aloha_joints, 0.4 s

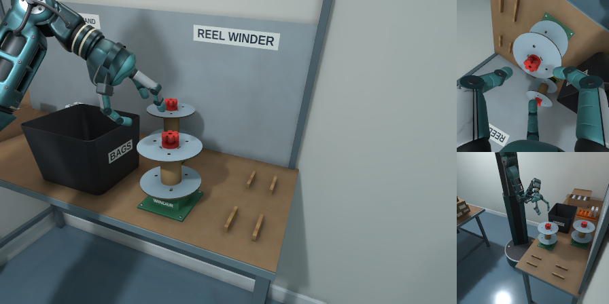R joints -33 12 129 -46 -96 -112, 489 152 308, 51 19 -84, -62 76 -20, 79, tips 0 -48 152, 41 24 152, -42 24 152. Torso joints 797. Base. Camera 389 -454 514, 42 78 -46, 89 -44 8
[-0.580, 0.208, 2.260, -0.806, -1.676, -1.963, 0.54, 0.000, -0.048, 0.152, 0.041, 0.024, 0.152, -0.042, 0.024, 0.152, 0.797, 0.000, 0.000, 0.000]

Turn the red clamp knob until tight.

done
